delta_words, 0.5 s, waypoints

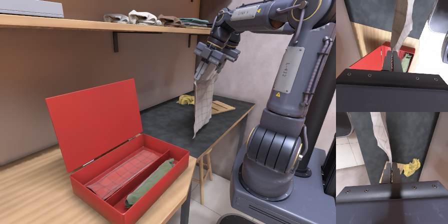R 253 156 952, -22 93 29, -79 -34 51, 2. L 125 154 763, -39 92 3, 76 35 -56, 2. Base. Camera 471, 1 38 93, 100 -2 0

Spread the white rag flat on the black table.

R right 2 up 3 away 2 tipaway 1 ccw 1 tipright 1 open 2 L right 1 down 1 tipnear 1 cw 2 close 2 B500500500
